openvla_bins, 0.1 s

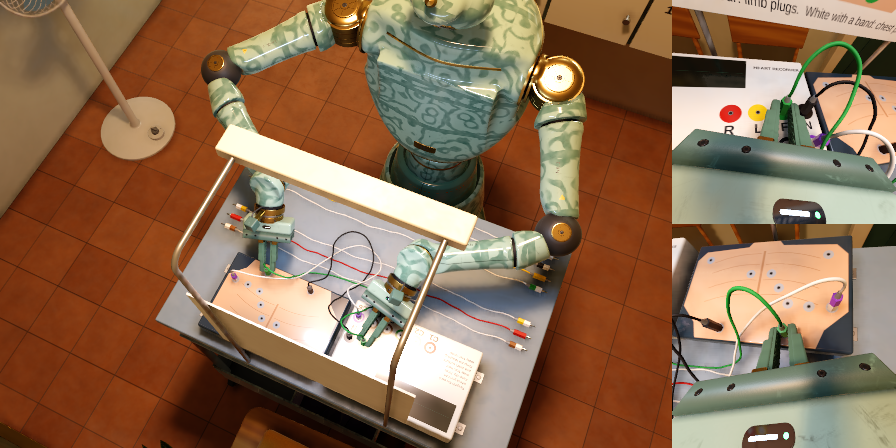R -160 99 1467, -7 93 35, -99 -11 11, 12. L 66 250 1369, -53 83 18, -77 -56 31, 13. Base. Camera 1429, -5 -42 -91

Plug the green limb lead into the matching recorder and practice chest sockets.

128 127 127 127 129 128 52 128 127 127 128 128 128 64 128 128 128
